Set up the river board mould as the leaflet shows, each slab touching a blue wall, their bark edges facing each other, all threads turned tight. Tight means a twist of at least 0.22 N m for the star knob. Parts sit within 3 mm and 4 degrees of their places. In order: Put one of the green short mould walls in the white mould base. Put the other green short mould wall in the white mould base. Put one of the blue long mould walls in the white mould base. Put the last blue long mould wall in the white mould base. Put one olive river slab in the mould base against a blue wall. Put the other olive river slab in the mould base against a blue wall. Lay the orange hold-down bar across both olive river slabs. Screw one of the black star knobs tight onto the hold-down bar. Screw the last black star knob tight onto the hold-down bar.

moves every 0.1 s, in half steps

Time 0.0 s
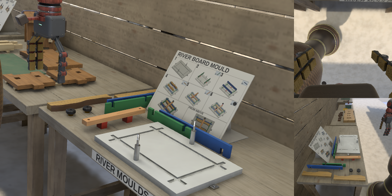C519 R437583529500600500567500426132e376432551

R496496500
B503500500
B510499500
B520498500
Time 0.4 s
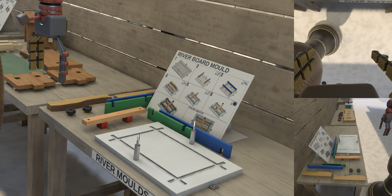C519 R438583531500600500567500426132e377432552

B529498500
B535498500
B538497500
R498498502 B538497500
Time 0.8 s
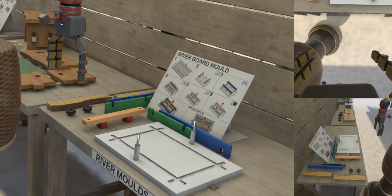C519 R451583541500600500567500426132e388432561

B535497500
B529498500
B520499500
B509500500
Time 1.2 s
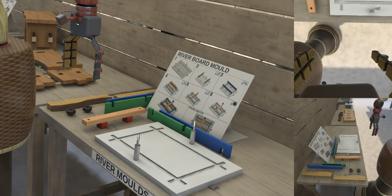C519 R460583547500600500567500426132e397432568

hold
hold
hold
hold
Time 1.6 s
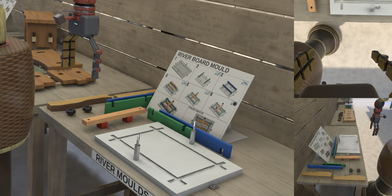C519 R458583547500600500567500426132e398432568

hold
hold
hold
hold
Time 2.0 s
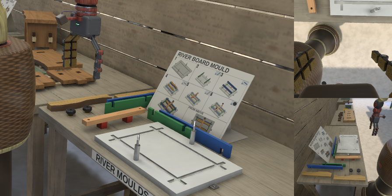C519 R459583547500600500567500426132e398432569

R496496498
hold
R498500506
R501504518
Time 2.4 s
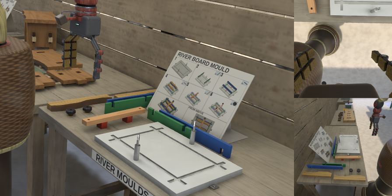C519 R459584548500600500567500426132e398432569

R505510538500500500460
R512520561500500500460
R518528581500502500460
R521532591
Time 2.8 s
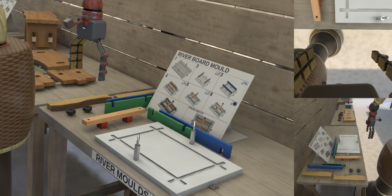C519 R462588559499600499567500425132e403434572

R521532595
R521532595
R519534595504502498460
R521534595504502498460
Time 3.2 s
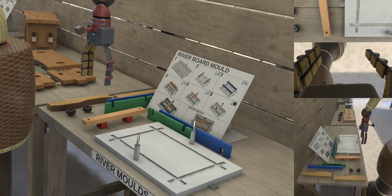C519 R468597582500600499566499425105e412439579

R521534597502502498460
R521534597502502498460
R521534597504500500460
R521534595504500500460
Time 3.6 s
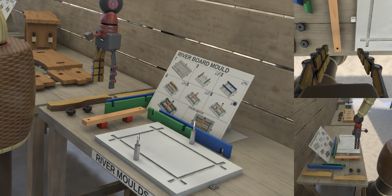C519 R474604603499600499565500424068e421445589

R523534595502502500460
R523534595502502498460
R523534597504502498464
R521534595
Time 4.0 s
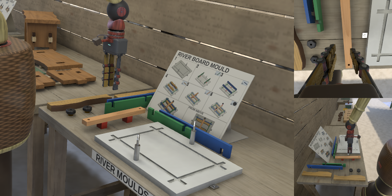C519 R479612623500600499564499423032e428453601

R521532595
R523532595502500500500
R525532594502502500500
R523534591
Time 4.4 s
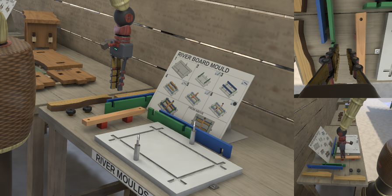C519 R485620643499600499563500422019e434462614

R520528579
R514518555
R506510532
R503502512
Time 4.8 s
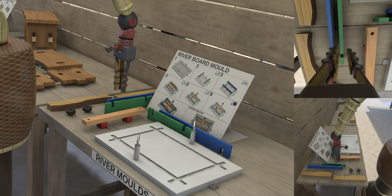C519 R487624654500600499563500422019e437468622

hold
hold
hold
hold
hold
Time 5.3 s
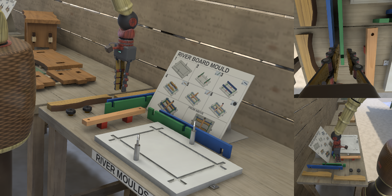C519 R487624654500600500563500422019e437469622

R498494498
hold
hold
hold
hold
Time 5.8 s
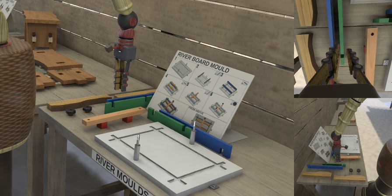C519 R487624654500600500563500422019e437468622

R504504504500502500500
R511514511
R517526519
R522536523
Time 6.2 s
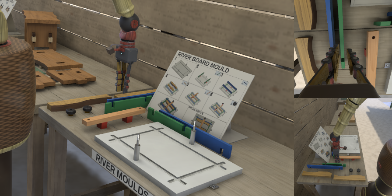C519 R489626656500600500562500422019e439472624

R517540519
R511540511
R504536506
R500532500500502498495
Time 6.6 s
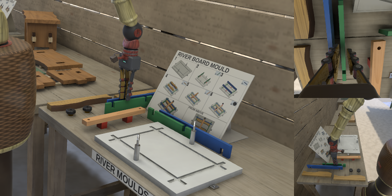C519 R493636660499600500562500422019e443481627

R500522498
R500514498
hold
R498500498
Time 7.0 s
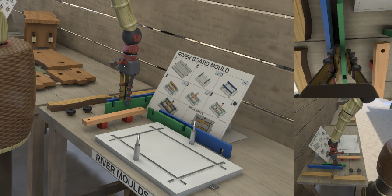C519 R493640660500600499562500421014e444484628

hold
R498496498500500500486
hold
hold
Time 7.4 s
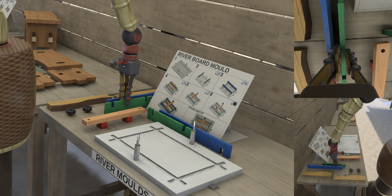C519 R493640660500600499562499421012e444484628

hold
hold
hold
hold
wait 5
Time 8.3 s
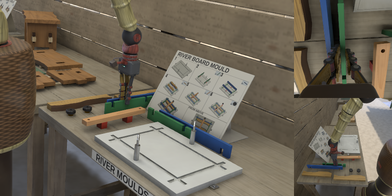C519 R493640660500600499562499421011e444484628

R498482498
R498466498
R500440498
R498422496
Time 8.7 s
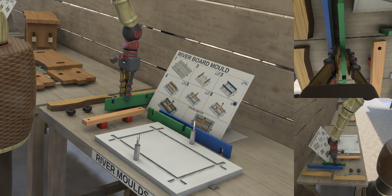C519 R493634660500600499562499421011e442479627

R497408490
R490410479
R485422457
R479442435498498498500
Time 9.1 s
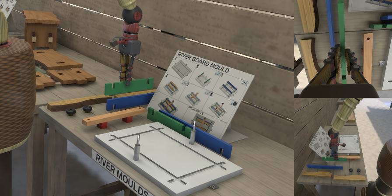C519 R491616655501600500562499421011e436465620

R474470414496498498500
R473492402496500498500
R474510394496500498500
R482518391496500498500
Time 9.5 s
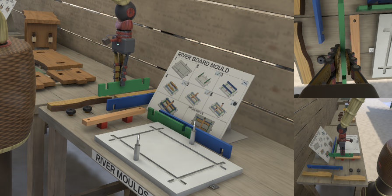C519 R486614636502600498562497422011e432458610

R494522390494500498500
R510522393494500496500
R527522396
R537522399496500496500
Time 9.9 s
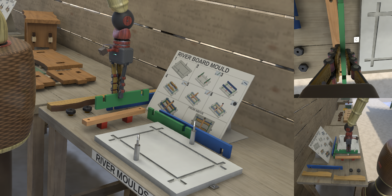C519 R487619613504600495562494422011e436459600

R549522402496500496500
R553522406494500496500
R552524416
R543528433496500496500
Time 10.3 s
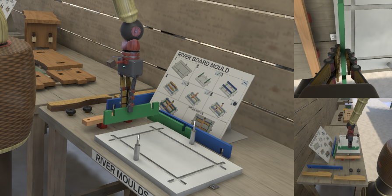C519 R498625593505600493562491422011e444465590

R527524456
R513518479
R506506494
hold
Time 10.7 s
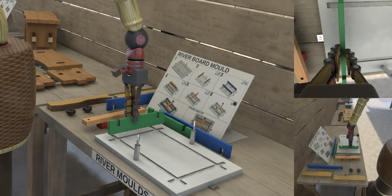C519 R502630587506599491562490422011e448469587

R498496500
hold
R498496500500500498500
R498496500
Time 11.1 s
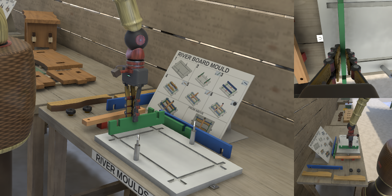C519 R502630586506599491562489422011e448469587

R498500500
R498508500
R500512500
R502514500498498498500
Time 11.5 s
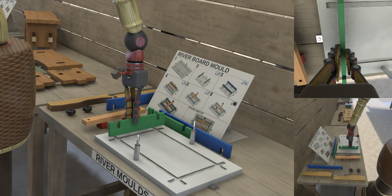C519 R503632587506599491562489422011e449471587

R502512500
R498512500
R496508500
R496502502
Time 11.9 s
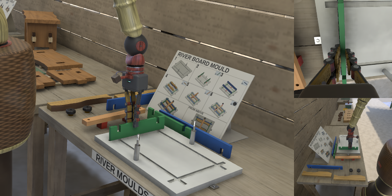C519 R503635587507599490562488423011e450474588

R494498504
R494496504
R496498500504500504500
R502498496511500509500
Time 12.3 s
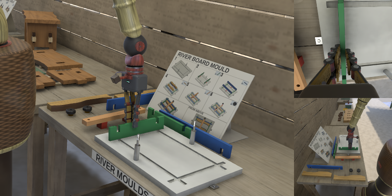C519 R503636587506599491562489423011e451474588

R503502492513500509500
R503502492511500507500
hold
R500496498502500500500
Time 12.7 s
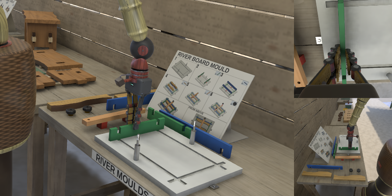C519 R504637586500600499563499422011e454475584

hold
hold
R498496500498500498512
hold
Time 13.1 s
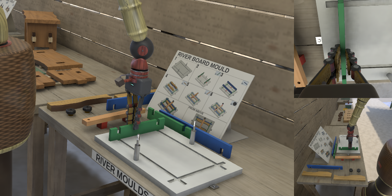C519 R504637586500600499563499422011e454475584

R498496498500500500500
hold
hold
hold
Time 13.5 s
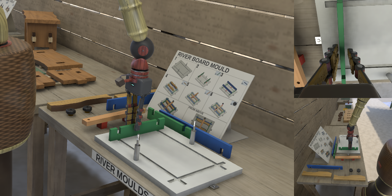C519 R504637586500600499563499422024e454475584

hold
hold
hold
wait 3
R496498502
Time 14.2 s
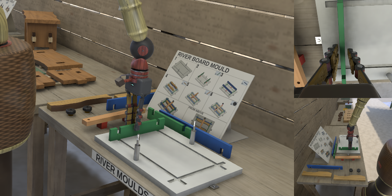C519 R504637586500600499563499422024e454475584

hold
hold
hold
R498482500
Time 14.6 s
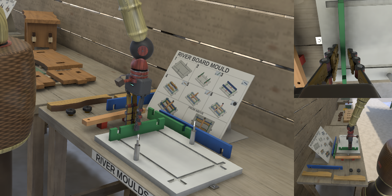C519 R504637586500600499563499422024e454475584

R500468502500498498500
R504452506500490498500
R509448511500482500495
R519456519502474498500
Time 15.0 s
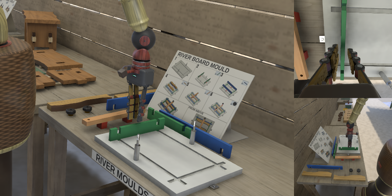C519 R506627588501600499570498428024e451469584

R524472522502468498500
R528486524502464498500
R530494524502462498500
R526498524502464498500
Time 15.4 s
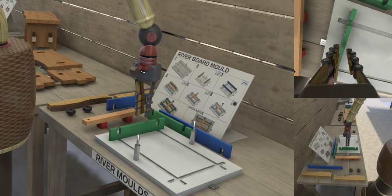C519 R511625592502600500584498446019e452469586

R526496524502464496500
R526496524502462494500
R526496524502462494500
R528496524502464496500
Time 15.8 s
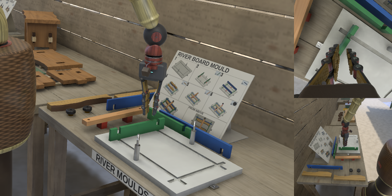C519 R518625598505600502597496475019e453471589

R528496524502464496500
R528496524502464496500
R526496524500464496500
R526496524500462494500
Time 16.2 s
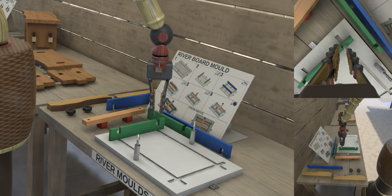C519 R525626603506600504600493501019e455474591

R526496524502462494500
R528496524502464494500
R526498522500464494500
R526498524500464494500
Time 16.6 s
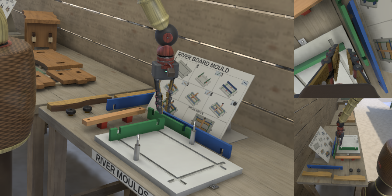C519 R531626608509599506595490528019e457476593

R526496524500464494500
R526500524500464494500
R526506524500464494500
R524518520500468494500
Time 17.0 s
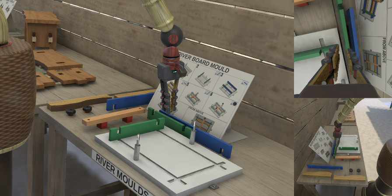C519 R537627613511599508584487553019e460480595

R517528517500474494500
R511526511500482496500
R504518506
R498508500500498498500
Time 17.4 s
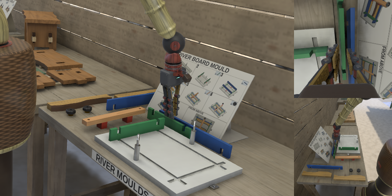C519 R540633615511599509578485561019e462486596

hold
R498494500
hold
hold
hold
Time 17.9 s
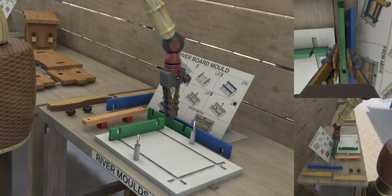C519 R540633615512599509577485561019e462486596

R498498500
R498502498
R500506498
R498508498
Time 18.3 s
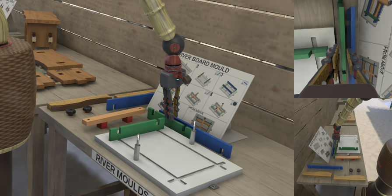C519 R540634615512599509577485561019e463487596

R498508500
R496508500
R496506500
R494504498
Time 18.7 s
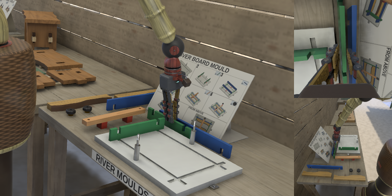C519 R540637615512599509577485561019e464489596

R494504498
R494506496
R496508498
R496508498
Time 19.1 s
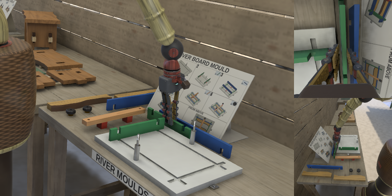C519 R540639615512599509577485561019e464490596

R496506500500500500495
R496504498
R496502500
hold
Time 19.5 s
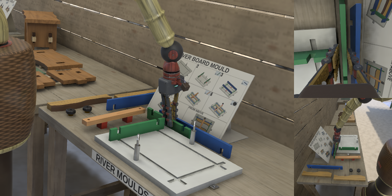C519 R539641615512599509578485561017e464492596

hold
hold
R498496498500500500486
hold
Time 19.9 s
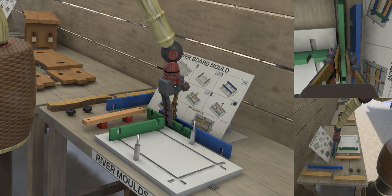C519 R539641615512599509578485561012e464492596

hold
hold
hold
hold
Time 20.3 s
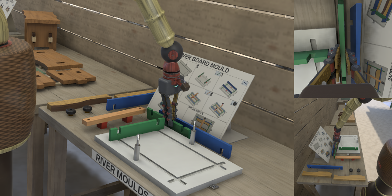C519 R539641615512599509578485561011e464492596

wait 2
R498482500
R498466500
R498440500
R494422498
